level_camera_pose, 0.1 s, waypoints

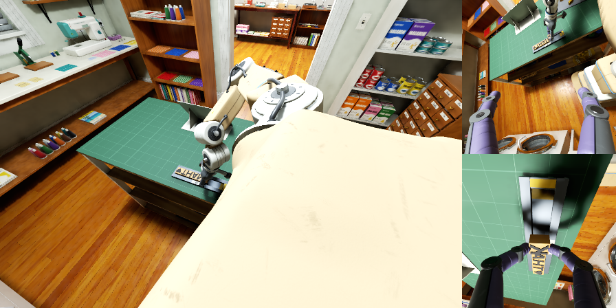R -111 585 358, -29 93 24, -36 13 -92, 27, tips 0 -22 145, 0 22 146. L -273 253 -27, -4 77 63, 76 43 -48, 126, tips 0 75 146, 0 -74 147. Base. Head -70 50. Camera 1504, 0 77 64, 100 0 0
R472646339471593524464513408027t500500500i500500500 L432563243496577563576543452126t500500500i500500500 B500500500 E500500

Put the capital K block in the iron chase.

R472647340471593524464513407013t500526489i500462480 L432563243496577564576543452126 E502500
